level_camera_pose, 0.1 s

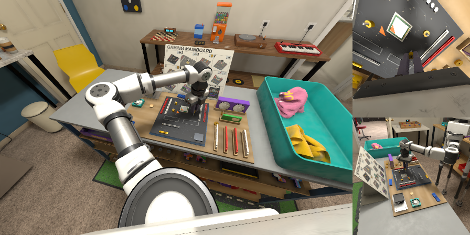R 99 474 441, -1 100 0, 81 1 58, 12. Base. Camera 1369, 0 77 63, 100 0 0
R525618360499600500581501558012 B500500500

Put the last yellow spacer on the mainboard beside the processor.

R525620360499600500581501558000
